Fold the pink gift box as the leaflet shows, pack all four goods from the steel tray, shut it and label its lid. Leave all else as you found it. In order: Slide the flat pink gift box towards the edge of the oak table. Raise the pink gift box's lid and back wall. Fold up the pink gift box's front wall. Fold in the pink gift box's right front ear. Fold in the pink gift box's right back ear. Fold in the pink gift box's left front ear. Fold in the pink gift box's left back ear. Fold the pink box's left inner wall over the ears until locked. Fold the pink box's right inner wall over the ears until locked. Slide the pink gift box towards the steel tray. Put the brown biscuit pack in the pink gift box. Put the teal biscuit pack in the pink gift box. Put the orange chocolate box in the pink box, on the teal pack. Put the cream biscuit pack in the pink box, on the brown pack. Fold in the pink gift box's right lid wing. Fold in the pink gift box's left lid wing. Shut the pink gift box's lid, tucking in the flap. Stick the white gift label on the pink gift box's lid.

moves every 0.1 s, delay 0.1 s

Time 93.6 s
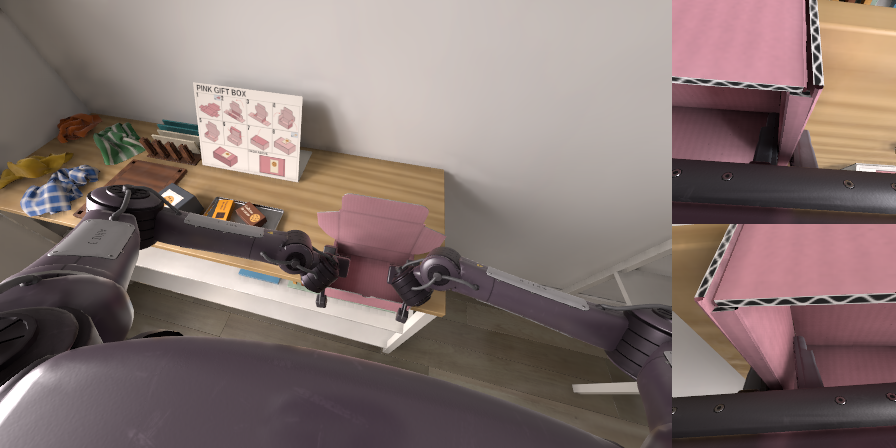C555 R555668325526582550405513527018e609590263 L498666337513579560402499522009e414580308 E512555

R500496502
R500496502
hold
R499500499502501498500
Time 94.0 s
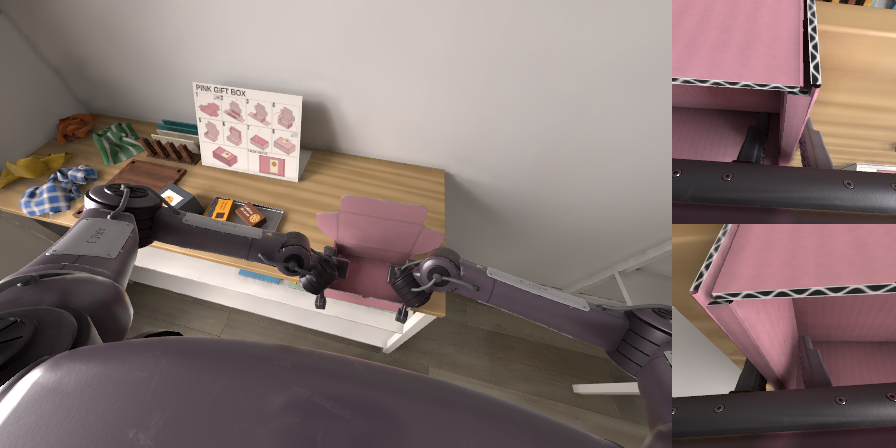C555 R555667325528581552405514528028e609589262 L498666336514579560403499523028e414580308 E512555

R499500499
R499500499501500500496 L499499499500501500504
R498500499502498504500 L499488498498501497500
R496500498502496507492 L499476496495502493500
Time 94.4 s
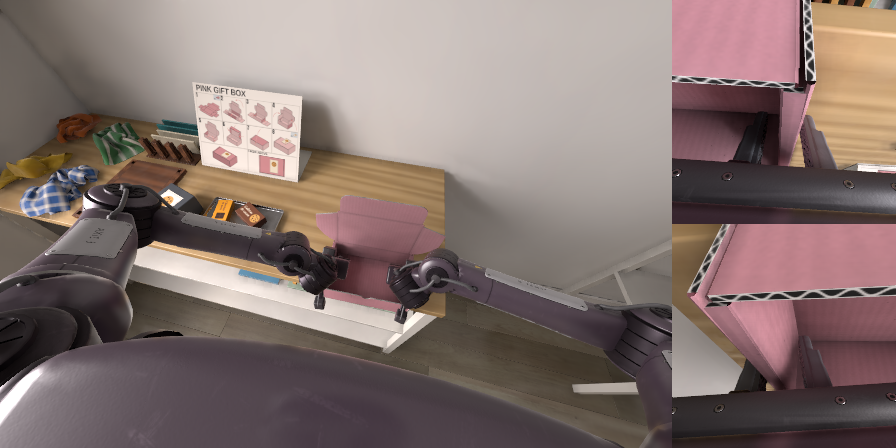C555 R555667325526580554405512528028e610587263 L498664335515580558403501524032e412579307 E512555

R496500496502495509500 L498470493493505490500
R497500496503495509479 L498470489491508488504
R498500497502496506500 L498469487491509487500
L498471488491509488500
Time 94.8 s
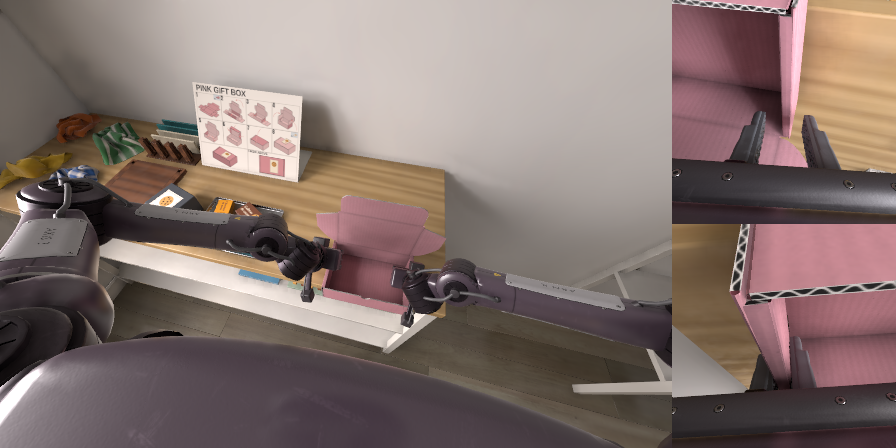C555 R553667324513581557402501522009e616578263 L497651331535582546408521532036e398570301 E512555

R499500500501500500500 L499482493494506493500
L499495497498502498500
hold
hold
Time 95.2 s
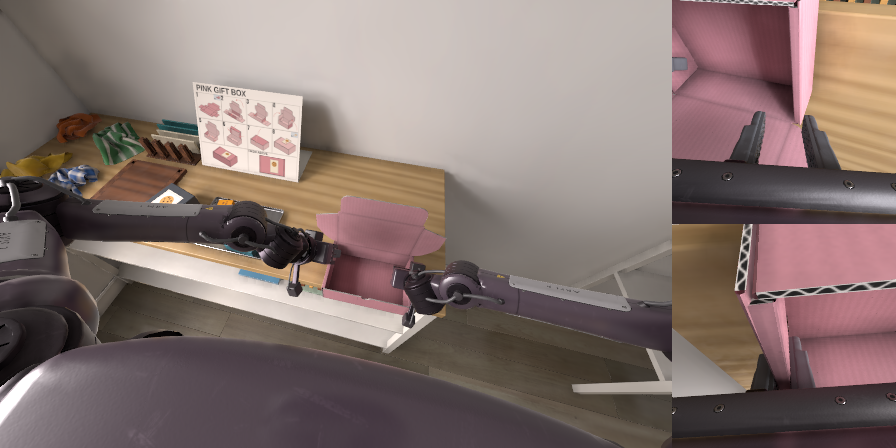C555 R553667324513581557402500521009e616578262 L497647329542582539411529536036e394567298 E512555

hold
R502500500 L500500499500499500503
R505501504 L498499498497493499500
R509501508 L496498498494487498505
R511501510501499499500 L496498498492484498500
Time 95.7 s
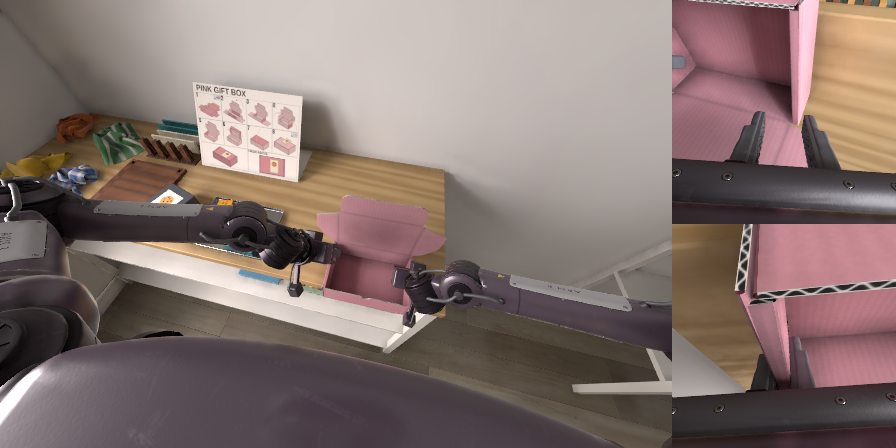C555 R555667325513582556402500522009e617577262 L497646329540583540409531528037e395567298 E512555

R511501511 L497499498492484498500
R511501511 L496498497492484498500
R511501510 L496498497492484498504
R511501510501499500500 L496498497492484498500
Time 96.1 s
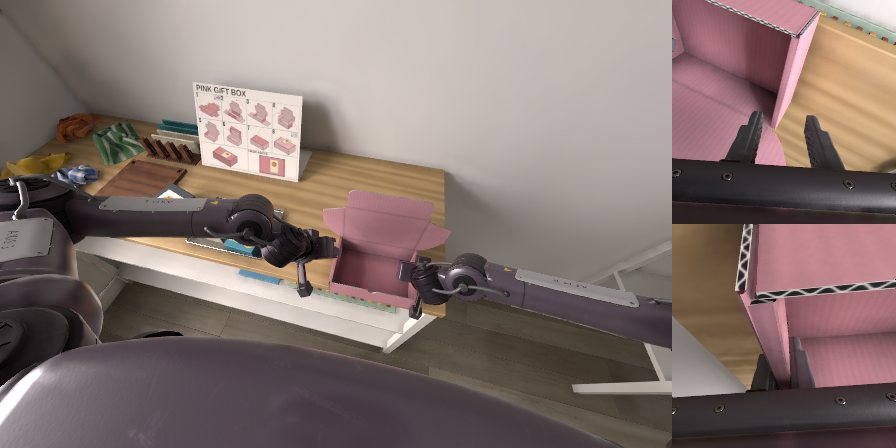C555 R559667330512582557402500520009e618575262 L495645328534586538407536501045e397568300 E512555

R511501510 L496498497492484498500
R507501506 L496498497492484498500
L496498497492484498504
L495498498492484498500
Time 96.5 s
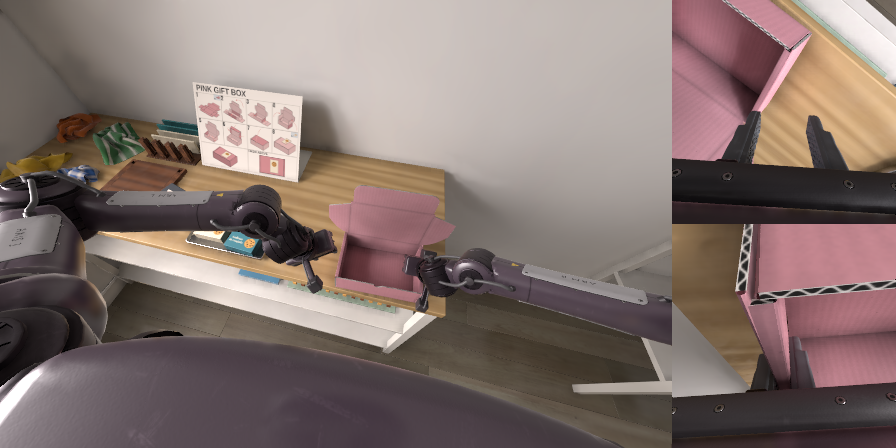C555 R562667333511582557402500520009e618574262 L493645327528590535411538474049e399569302 E512555

L493499500492484499507
L486502506490486500500e501495503
Re498499504 L479505513488488501508e496492500
R500501500 L471509520486490502500
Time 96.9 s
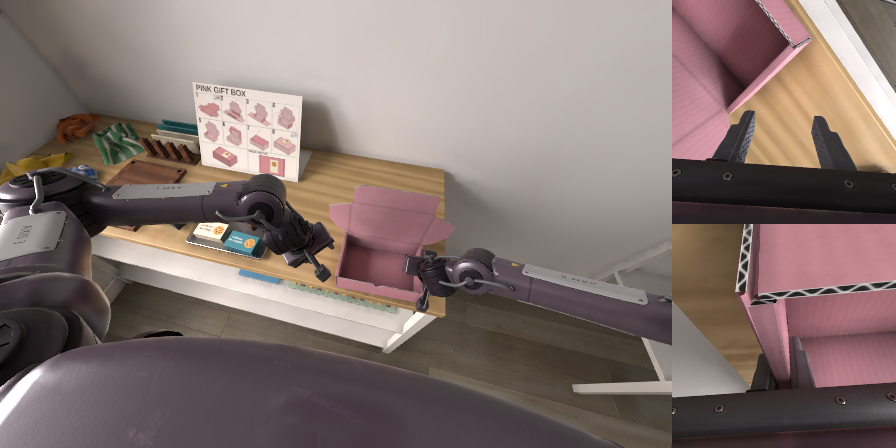C555 R562667333511581557402500520009e618574262 L488645329522594527420533450063e399567303 E512555

L466512524485491503509
L464512526484492503500
L464511527485492503508
L464512527485492503500
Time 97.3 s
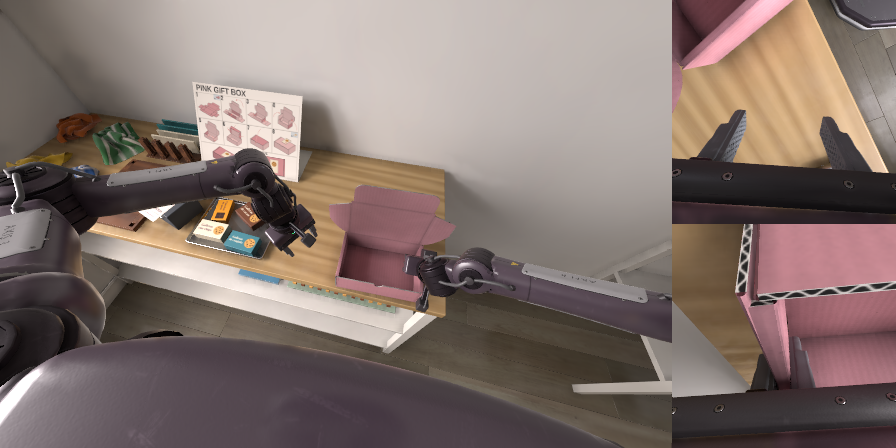C555 R562667333512581557402500520009e618573262 L473650340516598507428517433080e399566303 E512555

L467511524486492503500
L480506514491495502500
L493501504
hold
